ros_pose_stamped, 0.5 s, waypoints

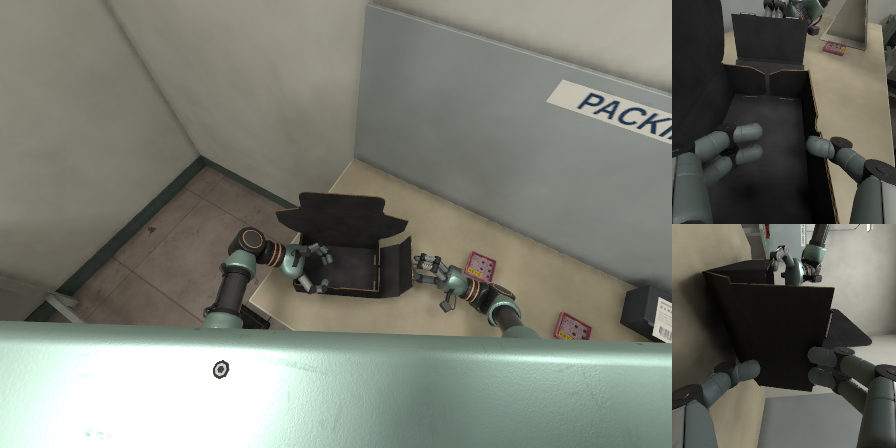R 387 -192 889, 38 92 5, -2 -4 100, 46, tips 0 -32 130, 12 31 131, -12 31 131. L 363 27 877, -6 -82 -57, -100 5 2, 42, tips 0 30 130, 12 -29 130, -12 -29 131. Base. Head 2 62. Camera 115 1 1629, 47 2 -88, 3 -100 0
right_pose: {position: {x: 0.3866, y: -0.1916, z: 0.8895}, orientation: {x: 0.134, y: 0.678, z: 0.709, w: 0.139}}
right_gripper: {position: 0.0462}
right_thumb: {thumb_x: 0.0000, thumb_y: -0.0321, thumb_z: 0.1299}
right_index: {index_x: 0.0115, index_y: 0.0308, index_z: 0.1309}
right_middle: {middle_x: -0.0115, middle_y: 0.0315, middle_z: 0.1309}
left_pose: {position: {x: 0.3628, y: 0.0275, z: 0.8771}, orientation: {x: 0.614, y: -0.639, z: 0.310, w: 0.343}}
left_gripper: {position: 0.0421}
left_thumb: {thumb_x: 0.0000, thumb_y: 0.0305, thumb_z: 0.1295}
left_index: {index_x: 0.0115, index_y: -0.0286, index_z: 0.1302}
left_middle: {middle_x: -0.0115, middle_y: -0.0288, middle_z: 0.1308}
base: {forward: 0.0000, left: 0.0000, turn_left: 0.000}
head: {pan: 0.032, tilt: 1.084}

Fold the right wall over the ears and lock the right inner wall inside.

right_pose: {position: {x: 0.3890, y: -0.1494, z: 0.9007}, orientation: {x: 0.134, y: 0.666, z: 0.719, w: 0.146}}
right_gripper: {position: 0.0463}
right_thumb: {thumb_x: 0.0000, thumb_y: -0.0319, thumb_z: 0.1299}
right_index: {index_x: 0.0115, index_y: 0.0309, index_z: 0.1308}
right_middle: {middle_x: -0.0115, middle_y: 0.0314, middle_z: 0.1310}
left_pose: {position: {x: 0.3610, y: 0.0282, z: 0.8695}, orientation: {x: 0.611, y: -0.644, z: 0.317, w: 0.335}}
left_gripper: {position: 0.0423}
left_thumb: {thumb_x: 0.0000, thumb_y: 0.0309, thumb_z: 0.1311}
left_index: {index_x: 0.0115, index_y: -0.0291, index_z: 0.1297}
left_middle: {middle_x: -0.0115, middle_y: -0.0296, middle_z: 0.1305}
